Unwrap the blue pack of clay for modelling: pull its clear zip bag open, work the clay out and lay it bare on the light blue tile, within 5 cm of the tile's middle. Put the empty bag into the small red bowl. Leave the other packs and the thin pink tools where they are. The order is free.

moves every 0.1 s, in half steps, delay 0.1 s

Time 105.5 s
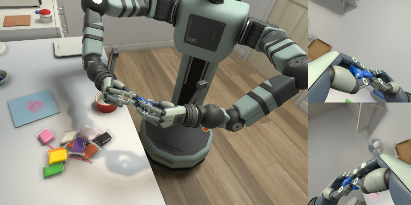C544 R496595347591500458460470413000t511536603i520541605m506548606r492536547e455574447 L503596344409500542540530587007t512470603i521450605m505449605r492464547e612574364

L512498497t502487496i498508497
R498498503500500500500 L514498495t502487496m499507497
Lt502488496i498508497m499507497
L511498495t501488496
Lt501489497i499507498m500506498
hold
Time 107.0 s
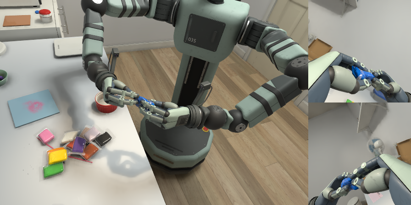C544 R496595347591500459461470413000t510536603i520541605m505548606r492536547e455574447 L505595343409500542540530586013t513474605i521449606m505448606r492465549e614574364

hold
L512500494t500491498r500500499
Lt500492498m500505498
Lr500500501
Lt501481493i497511496m499511495
Lt503469486i496517493m499517492r500500501
Lt505461478i495521490m498521488r500500499
Lt505463479r500500498
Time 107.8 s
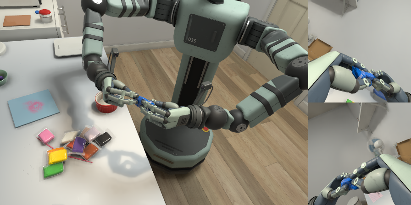C544 R496595348591500459461470413000t510536603i520541605m506548606r492536547e455574447 L505595343409500543540530586007t513470604i521451606m507450606r492465550e614574364

Lm497519489
R488498503 Lr500499498
Li494519491
hold
Lr500499499
Lt505466480m498519489
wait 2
R486498505 L513500492i495520491
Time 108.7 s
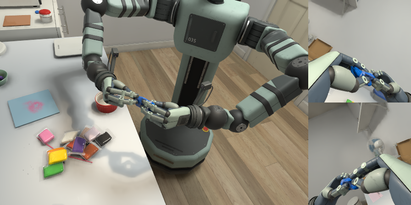C544 R496595348591500459461470413000t510536603i520541605m506548606r492536547e455574447 L505595343410500543541530586003t513467604i521452606m504451606r492463547e614574364

R485498507
R484496506 L514500491
R484496506 L517500490
R484496506 Lt505466480i496520490
Ri494484492 Lm500519489
hold
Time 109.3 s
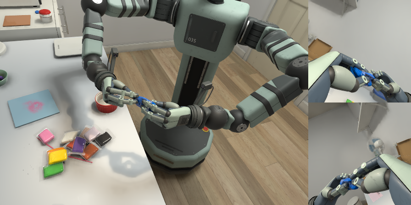C544 R496595348591500460461471413000t510537603i520539604m506548607r492536547e455574447 L506595343410500543541530586003t513467604i520452606m504451606r492463547e614573364

Li496521490
R484496506t506529482m498479487
R498498503t507525484m498484490
hold
hold
R503498502m499483490
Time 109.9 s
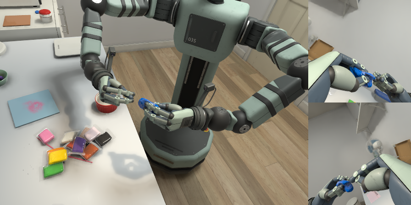C544 R493595348591500458460470413000t511544601i518534602m505545605r492536547e455574448 L507596342409500542540530587002t513467604i519453606m504453605r492463547e615573364

hold
Rt506523485i497491495m499484491r500500499
Rt504517490i499495497m499488493r500501498
Rt502510495i500498499m499492496
R502500501t503507496i502499500m498494497r500500499
R503502502t503495500i505506503m497498498r500498503
R503506502t502481502i504517504m500509500r500497506
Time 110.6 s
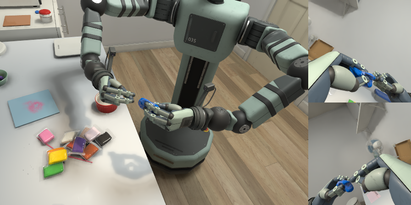C544 R493595348591500458460470413000t510543601i519536603m504547606r492537546e455574448 L507596342409500542540530587001t513467604i519453606m504453605r492463547e615573364

R504506501t501476503i503520504m500514501r500498509
R506506499i502517502m501513501
R508504499i501512500r500500504
R512502497t501495500i500509499m501502499
R516500494t501498500i499507498r500500501
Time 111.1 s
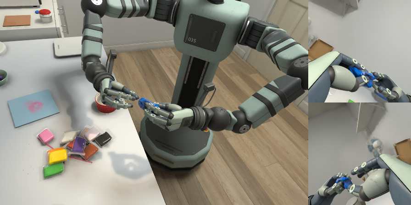C544 R495597348591500458460470413026t511520603i522556608m505561606r492534555e455576446 L507596342409500542540530587001t513466604i519453606m504453605r492463547e615573364

R520500492i498503498
R525498493t500500501m500499500
R522498494
Rt501501501
R504498501
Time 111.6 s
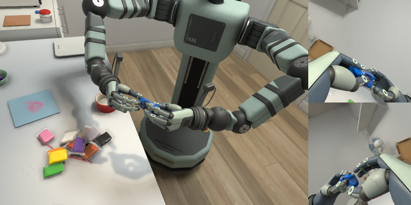C544 R500597345591500458460470413029t512519604i520560606m505560606r492534556e457576444 L507596342409500542540530587001t513466604i519453606m504453605r492463547e615573364

hold
Rm500500499
hold
Rt500501500i500498500m500498500
Rt500504500i500495500m500495500
Rt500505500i500494500m500491500
Ri500494500m500495500
Rt500504500i500494500m500495500
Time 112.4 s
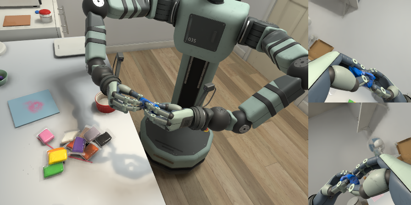C544 R500597345591500458460470413017t513524604i520554606m505553605r492534556e457575444 L507596342409500542540530587001t513466604i519453606m504453605r492463547e615573364

Rt500504500
Rt500505500
Rt500505499i499496499m500497499
Rt501517494i498489496m500491496r500500498
Rt502525490i497485495m499487494
Rt502520493i498488496m499490496r500500497
Rt502515495i498491497m500492497
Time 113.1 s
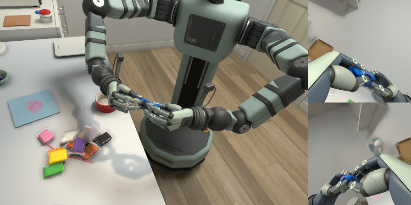C544 R500597345591500458460470413006t512529604i520548605m505549605r492534554e457575444 L507596342409500542540530587001t513466604i519453606m504453605r492463547e615573364

Rt502512496i499493497m500493497r500500498
Rt501509497i499494498m500495498r500500498
Rt501506498i499495498m500496498r500500498
Rt501505499i499496499m500497499r500500498
Rt500504499r500501498
Rt501510497i498493498m500495498r500501499 Lt504469482i497519491m500517490
Rt502522491i497487495m499489495 Lt502480490i498511495m500510494r500502503
Rt504533483i496482492m499483491 Lt500498498i500500498m501500498r500501504
Rt505535481i496481491m499482490r500501499 Lt499507501i501495500m501495500r500502507
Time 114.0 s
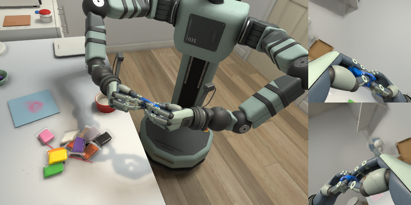C544 R500597345591500458460470413006t512529604i520548606m505548605r492535549e457575444 L507596342409500542540530587001t513467604i519453606m504453605r492465548e615573364

Rr500501498 Lt499507501i501494500m502495500
Ri495482491 Lt499506501m501496500r500501504
Rm499482490 Lt500504500i500498500m500498500
Rt506532481i495482491 Lt500502500
Li500501500m500501500
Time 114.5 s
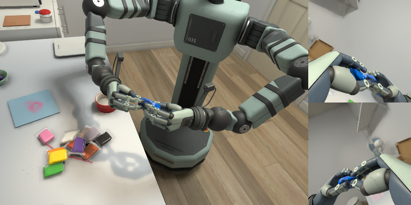C544 R500597345591500458460470413000t511532603i521544605m505547605r492536547e457575444 L507596342409500542540530587016t513476605i520448605m505448605r492466555e615573364

Rm499482490 Lt500499500
Lt500498500
hold
Rt506533481i495483492m499482489 Lt500497500
hold
Ri495482491
hold
L502498501
Lt500497499
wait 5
Rm499482489
hold
Lt500497499
hold
Lt500496499
Rm499482489
hold
hold
Lt501496500
L500498503
L498498503
L495498504
Rt506532481
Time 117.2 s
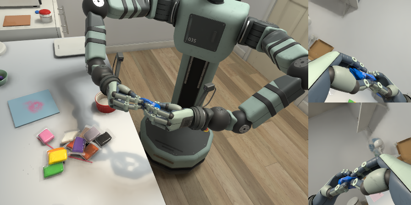C544 R499597345591500458460470413000t511534603i520544605m505546605r492536547e457575444 L507596342409500542540530587013t513474605i520448605m505448605r492466555e615574364

hold
Lt500496499
hold
Lt500497499i500504500m500503500
Lt500498499i500505500m500505500
Ri495481490 Lt500499500i500505500
Li500506500m500505500
Li500506500m500505500
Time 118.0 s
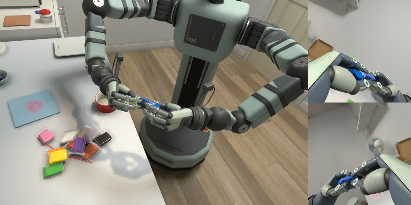C544 R499597345591500458460470413000t511534603i520544605m505546605r492536547e457575444 L507596342409500542540530587010t512475605i520453606m506451605r492466555e615574364

Ri495482491 Lt500498499i500506499m500506499
Li500507498m500507499
Lt501491498i499504498m499504498
Lt502479494i497508497m499508496r500500498
Ri495481490 Lt503470489i495512495m498512493
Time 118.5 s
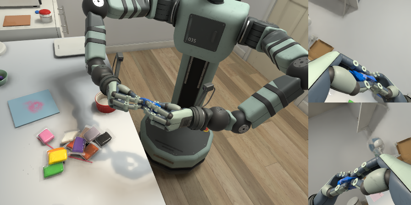C544 R499597346591500458460470413000t511534603i519544605m505546605r492536547e457575444 L507596342409500542540530587006t512475605i521458606m506455606r492466554e615574364

Lt504468486i495514493m498514491r500500498
Lr500500498
Ri495482491 Lt504470487i495514493r500500498
Lm498514492r500500498
Lm497513493r500500498
